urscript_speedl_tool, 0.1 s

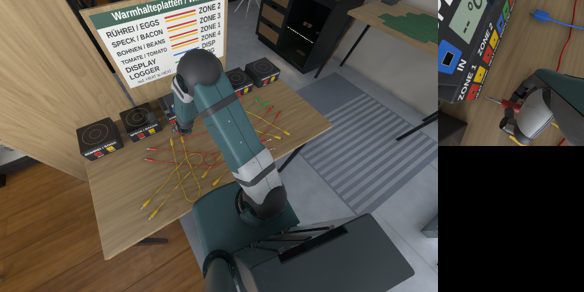R -234 753 520, -78 62 14, 62 71 33, 1, tips 18 35 106, 19 58 106, 6 45 62. Base. Head -20 60. Camera 1581, 0 87 50, 100 0 0

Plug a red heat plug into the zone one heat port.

speedl(in_tool([0.007, 0.000, 0.011, -0.09, -0.08, 0.18]), a=5)
rq_move(255)
set_thumb([0.000, 0.000, 0.000])
set_index([0.000, 0.000, 0.000])
set_middle([0.000, 0.000, 0.000])
set_base([0.000, 0.000, 0.00])
set_head([0.00, 0.00])
